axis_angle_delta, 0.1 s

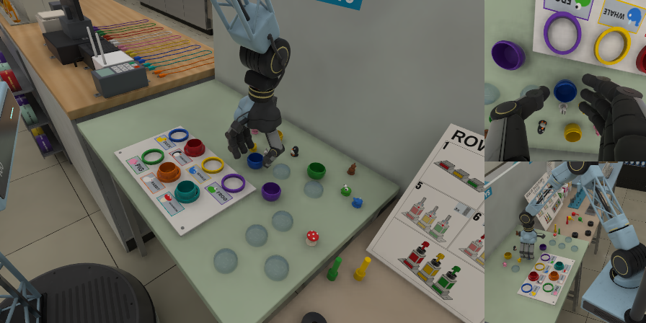R 697 -34 48, -1 3 -100, -40 92 3, 58, tips 0 -42 176, 30 39 178, 0 40 178, -30 40 178. Base. Camera 381 -567 548, 35 67 -65, 90 -44 2

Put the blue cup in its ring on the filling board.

position: -0.1 0.1 -1.5; rotation: -0.14 -0.80 -0.59 0.1; gripper: 3.8; thumb: 0.0 1.1 0.0; index: 0.0 -1.1 0.0; middle: 0.0 -1.1 0.0; ring: 0.0 -1.1 0.0
base: 0.0 0.0 0.0
